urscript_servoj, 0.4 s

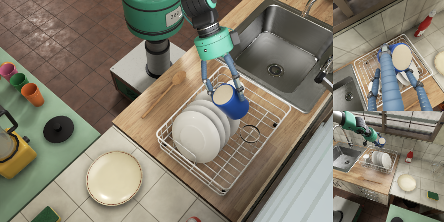R joints 36 12 16 96 38 22 -80, 763 -444 313, 62 -17 -76, 12 -95 30, 88. Torso joints 157. Camera 965 -937 1075, -36 36 -86, 75 66 -3
servoj([0.6233, 0.2146, 0.2747, 1.6762, 0.6639, 0.3803, -1.3955])
rq_move(79)
set_torso([0.157])

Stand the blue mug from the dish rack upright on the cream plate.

servoj([0.7519, 0.2201, 0.3132, 1.6363, 0.9046, 0.4554, -1.4104])
rq_move(134)
